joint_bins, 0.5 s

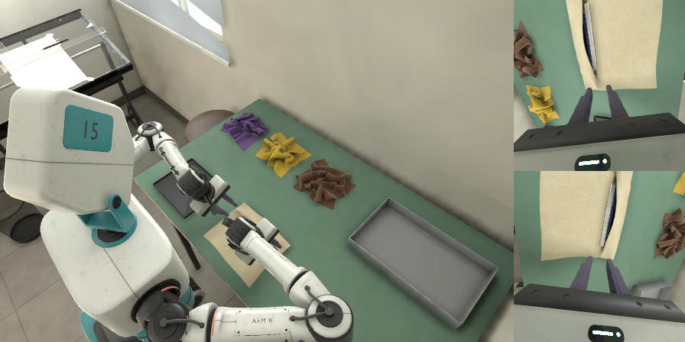R joints 99 47 -104 138 -114 81 4, 395 -159 63, 39 0 -92, 92 -1 39, 34. L joints 79 26 -84 128 60 -101 6, 399 65 63, 40 0 -92, -92 1 -40, 34. Torso joints 273. Base. Camera 82 -532 1025, 40 52 -76, 74 -67 -7

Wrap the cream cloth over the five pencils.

139 128 144 109 193 134 99 80 145 127 140 112 189 129 122 80 127 128 128 128
